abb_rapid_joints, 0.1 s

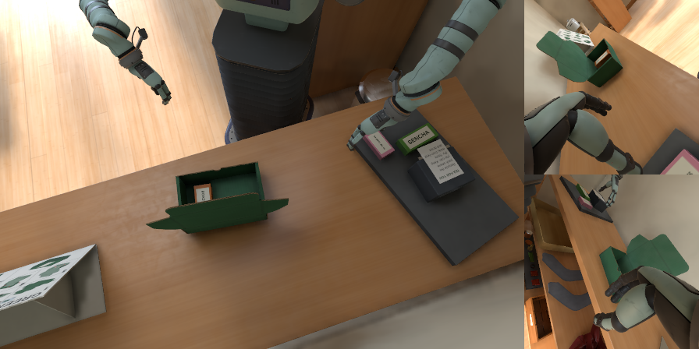R joints 20 64 -11 132 100 -77 6, 385 -206 152, 12 6 -99, 44 89 11, 29, tips 13 18 105, 18 60 105, 3 60 105. L joints 22 119 -42 125 135 -29 -37, 355 383 148, -3 8 -100, -69 72 8, 81, tips 13 11 103, 17 -89 104, 3 -89 106. Torso joints 248. Base. Camera 822 256 983, -32 -13 -94, -29 96 -3
T_ROB_R: MoveAbsJ [19.6,64.5,-10.8,132.2,100.5,-76.7,6.1], vmax, fine, tool0;
T_ROB_R: g_MoveTo 29.2;
T_ROB_R: Set_thumb [12.6,18.4,104.9];
T_ROB_R: Set_index [17.7,60.2,105.0];
T_ROB_R: Set_middle [3.0,60.1,105.5];
T_ROB_L: MoveAbsJ [22.2,119.1,-42.3,124.9,135.3,-29.2,-37.5], vmax, fine, tool0;
T_ROB_L: g_MoveTo 80.6;
T_ROB_L: Set_thumb [12.6,10.8,103.1];
T_ROB_L: Set_index [17.4,-89.2,104.2];
T_ROB_L: Set_middle [2.9,-89.2,105.5];
Set_torso [248.1];
Set_base [0.0,0.0,0.0];

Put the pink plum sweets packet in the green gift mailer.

T_ROB_R: MoveAbsJ [19.7,64.5,-10.9,132.2,100.4,-76.7,6.3], vmax, fine, tool0;
T_ROB_R: g_MoveTo 29.3;
T_ROB_R: Set_thumb [12.7,18.4,105.0];
T_ROB_R: Set_index [17.7,59.5,105.0];
T_ROB_R: Set_middle [3.0,60.3,105.5];
T_ROB_L: MoveAbsJ [33.5,126.4,-61.8,124.9,151.0,-30.0,-55.5], vmax, fine, tool0;
T_ROB_L: Set_thumb [12.5,11.2,103.5];
T_ROB_L: Set_index [17.3,-89.4,104.3];
T_ROB_L: Set_middle [3.0,-88.5,105.4];
Set_base [0.0,0.2,0.0];
